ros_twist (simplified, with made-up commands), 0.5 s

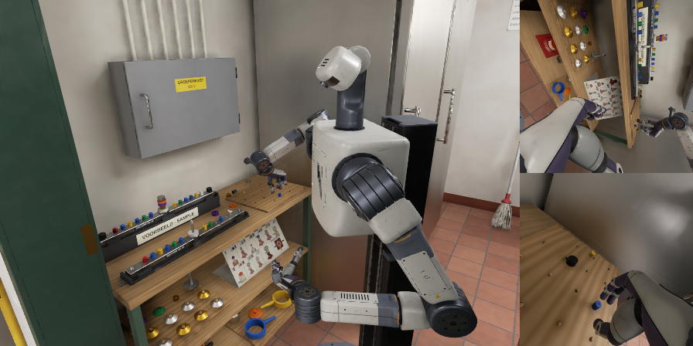R 191 -604 62, -8 -9 -99, -70 -71 12, 32, tips 16 23 124, 24 71 125, 6 71 125, -10 40 66, -21 39 59. L 215 -46 53, -29 -92 25, -64 38 66, 96, tips 15 12 123, 21 -106 124, 4 -106 125, -13 -107 122, -28 -104 102. Base. Camera 330 808 662, -4 -94 -34, -100 6 -4

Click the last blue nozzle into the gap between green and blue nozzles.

right_twist: {linear: {x: -0.025, y: -0.024, z: -0.009}, angular: {x: 0.01, y: -0.01, z: -0.11}}
right_gripper: {position: 0.032}
right_thumb: {thumb_x: 0.000, thumb_y: 0.000, thumb_z: 0.000}
right_index: {index_x: 0.000, index_y: 0.000, index_z: 0.000}
right_middle: {middle_x: 0.000, middle_y: 0.000, middle_z: 0.000}
right_ring: {ring_x: 0.000, ring_y: 0.000, ring_z: 0.000}
right_little: {little_x: 0.000, little_y: 0.000, little_z: 0.000}
left_twist: {linear: {x: 0.000, y: 0.000, z: 0.000}, angular: {x: 0.00, y: 0.00, z: 0.00}}
left_gripper: {position: 0.096}
left_thumb: {thumb_x: 0.000, thumb_y: 0.000, thumb_z: 0.000}
left_index: {index_x: 0.000, index_y: 0.000, index_z: 0.000}
left_middle: {middle_x: 0.000, middle_y: 0.000, middle_z: 0.000}
left_ring: {ring_x: 0.000, ring_y: 0.000, ring_z: 0.000}
left_little: {little_x: 0.000, little_y: 0.000, little_z: 0.000}
cmd_vel: {linear: {x: 0.000, y: 0.000}, angular: {z: 0.000}}
